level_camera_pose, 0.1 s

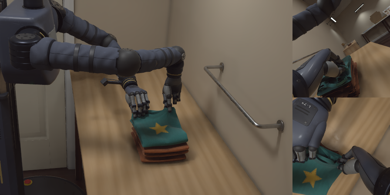R 147 751 1364, 8 74 -67, -9 67 74, 0, tips 14 39 125, 25 49 125, 6 48 126, -10 43 56, -22 42 51. L 13 758 1316, 21 74 -64, -24 68 70, 0, tips 15 -40 124, 21 -55 126, 4 -54 125, -13 -57 123, -29 -58 110. Camera 864, 3 46 89, 100 -7 0
R537688591508574433491567574000t500500500i500500500m500500500r500500500l500500500 L503689579521574436476568570000t500500500i500500500m500500500r500500500l500500500

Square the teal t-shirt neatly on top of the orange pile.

Rt508546471i490477488m497478484l501499501 L503689578521574436476567570034t500521500i500481498m501484500r501486499l501487500
